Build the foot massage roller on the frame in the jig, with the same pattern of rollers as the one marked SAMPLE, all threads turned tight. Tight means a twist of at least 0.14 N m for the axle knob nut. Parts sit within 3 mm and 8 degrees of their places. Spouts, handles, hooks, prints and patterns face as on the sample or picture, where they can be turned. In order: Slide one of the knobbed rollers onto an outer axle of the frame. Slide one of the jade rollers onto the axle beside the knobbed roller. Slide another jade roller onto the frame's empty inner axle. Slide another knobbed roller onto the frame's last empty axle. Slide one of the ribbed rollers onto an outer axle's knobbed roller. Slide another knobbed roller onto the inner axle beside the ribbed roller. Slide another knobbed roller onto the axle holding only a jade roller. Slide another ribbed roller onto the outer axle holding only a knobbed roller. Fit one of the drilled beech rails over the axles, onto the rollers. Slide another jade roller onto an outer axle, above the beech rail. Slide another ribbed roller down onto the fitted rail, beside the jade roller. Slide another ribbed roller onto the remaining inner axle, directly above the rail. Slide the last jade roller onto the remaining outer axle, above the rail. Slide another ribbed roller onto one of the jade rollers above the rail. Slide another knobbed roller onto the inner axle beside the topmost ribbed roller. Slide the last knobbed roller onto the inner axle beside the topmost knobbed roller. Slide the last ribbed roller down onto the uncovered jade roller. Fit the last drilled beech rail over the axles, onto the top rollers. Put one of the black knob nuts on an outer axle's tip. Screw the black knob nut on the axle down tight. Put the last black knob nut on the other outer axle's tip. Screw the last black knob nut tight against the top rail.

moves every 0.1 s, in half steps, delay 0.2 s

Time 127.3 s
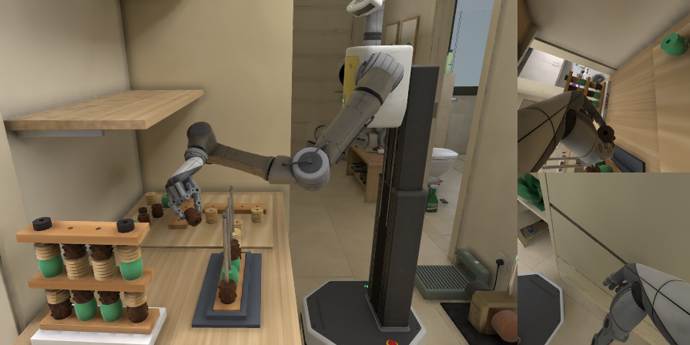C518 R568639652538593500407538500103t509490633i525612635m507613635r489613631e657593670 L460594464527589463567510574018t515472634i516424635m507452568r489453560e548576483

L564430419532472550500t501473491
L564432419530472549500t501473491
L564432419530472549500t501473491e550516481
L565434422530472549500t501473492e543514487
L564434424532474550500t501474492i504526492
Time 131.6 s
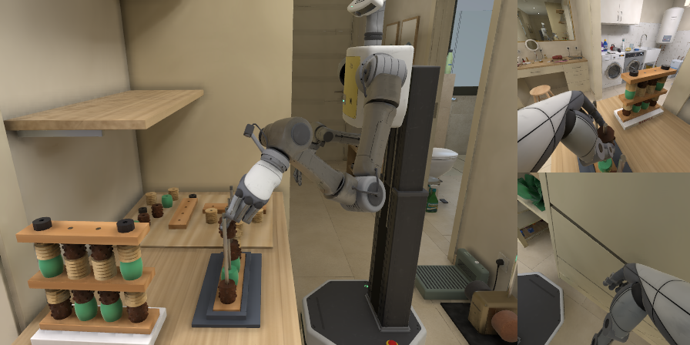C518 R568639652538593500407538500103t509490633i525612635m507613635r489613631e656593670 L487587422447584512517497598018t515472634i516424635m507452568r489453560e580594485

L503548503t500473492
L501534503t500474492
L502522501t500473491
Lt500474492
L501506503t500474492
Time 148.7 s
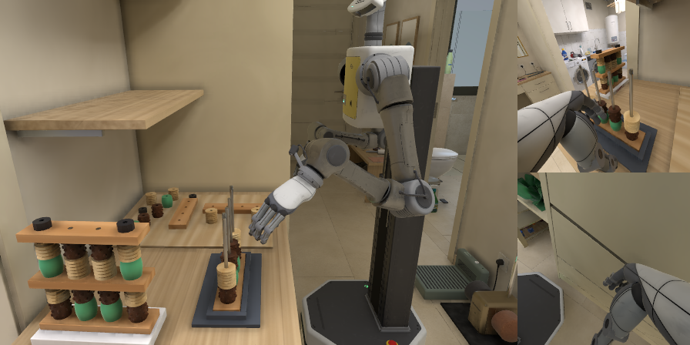C518 R568639652538593500407538500103t509490633i525612635m507613635r489613631e656593670 L509597449465591521564506577066t512489634i525406635m506408635r489406631e615598486

L450502600490530493500
L434506591490528493500
L422506583490526493500
L418508579490526493500
L417506576490526493500
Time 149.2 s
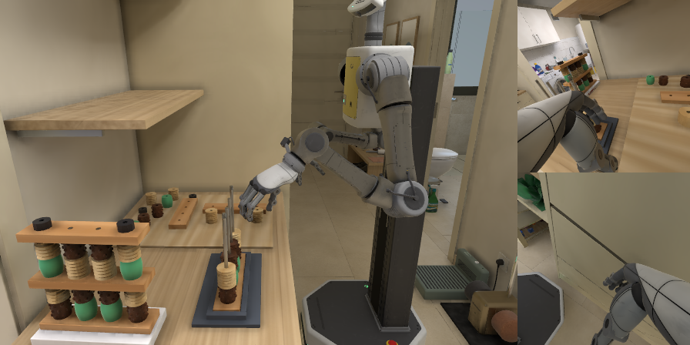C518 R568639652538593500407538500103t509490633i525612635m507613635r489613631e656593670 L499598475477595519581508559067t512491634i525407635m506407635r489406631e603599486

L418506577492526494500
L418506577492524494500
L418508577491524496500
L418508577489524495500
L418508577489526495500
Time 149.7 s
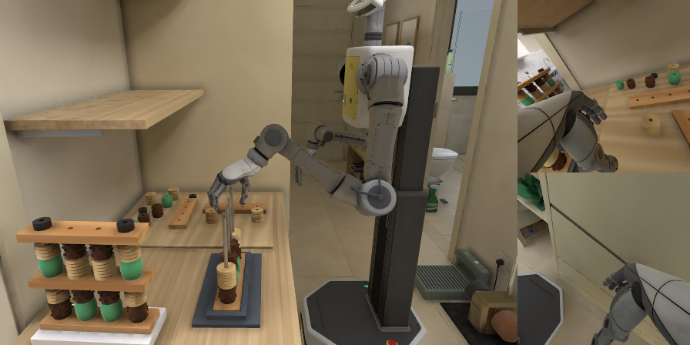C518 R568639652538593500407538500103t509490633i525612635m507613635r489613631e656593670 L477601494487598514592507539067t512491634i525407635m506407635r489406631e581596488

L418508577491524496500
L418508577491524496500
L420508578491524496500
L421508576489526495500
L422512574491524496500
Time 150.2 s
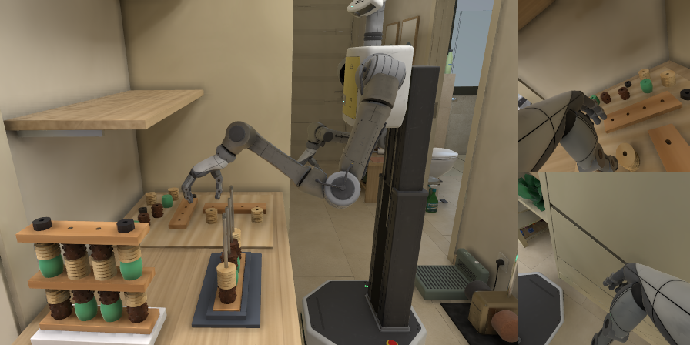C518 R568639652538593500407538500103t509490633i525612635m507613635r489613631e656593670 L456603513495600507598504517067t512491634i525407635m506407635r489406631e558591494

L429520569494522495500
L452530546495514497500
L478534523
L497526507501502503500
hold
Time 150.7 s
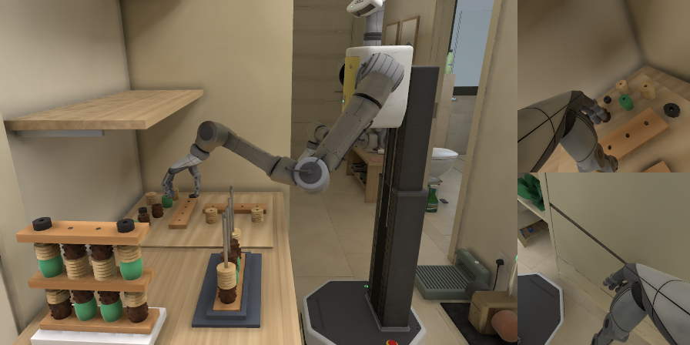C518 R567639653538593500407538500103t509490633i525612635m507613635r489613631e656593670 L439609528501600500600499500067t512491634i525407635m506407635r489406631e544585502

hold
L501498498500500500500
hold
hold
hold
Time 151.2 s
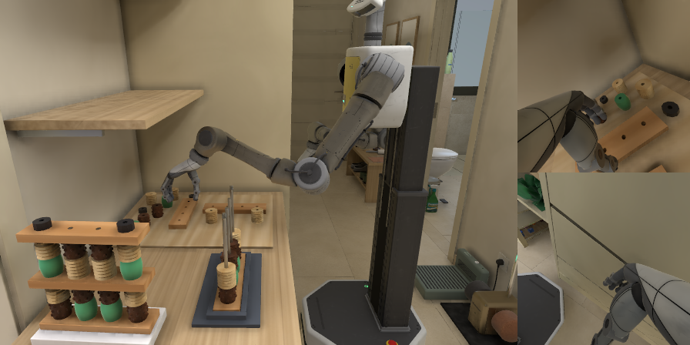C518 R568639652538593500407538500103t509490633i525612635m507613635r489613631e656593670 L439612529500600500600500499067t512491634i525407635m506407635r489406631e545585502

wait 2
L503498499
hold
L503500499
hold
L503498499
hold
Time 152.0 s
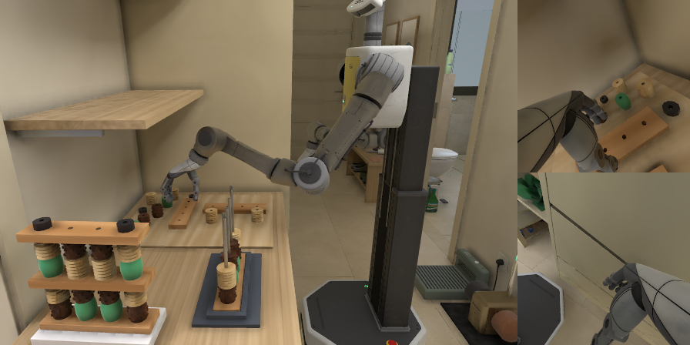C518 R568639652538593500407538500103t509490633i525612635m507613635r489613631e656593670 L439612528500600500600500499067t512491634i525407635m506407635r489406631e545585502

L502506501
L502520501
L502532501
L502538501
L502538501
L502532501
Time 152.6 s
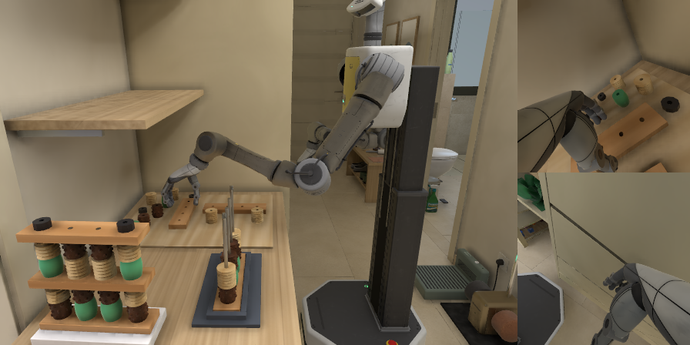C518 R568639652538593500407538500103t509490633i525612635m507613635r489613631e656593670 L439618529500600500600500499067t512491634i525407635m506407635r489406631e546587503

L502522501
L502510501
hold
L503498499
hold
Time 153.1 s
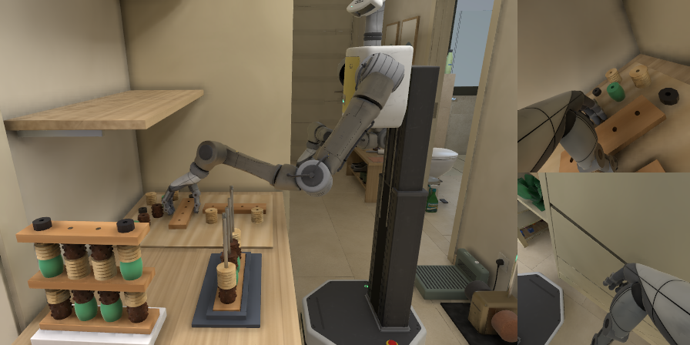C518 R568639652538593500407538500103t509490633i525612635m507613635r489613631e656593670 L439623529500600500600500499067t512491634i525407635m506407635r489406631e547588504

Lt501497500i500503500m500503500r500504500
Lt501493500i500507500m500507500r500507500
Lt502490500i500509500m500510500r500509500
Lt502489500i500510500m500511500r500510500
Lt500502500i500511500m500511500r500511500
Lt500494499i500502499m500501499r500501500
Lt502479497i500505499m500501499r500501500
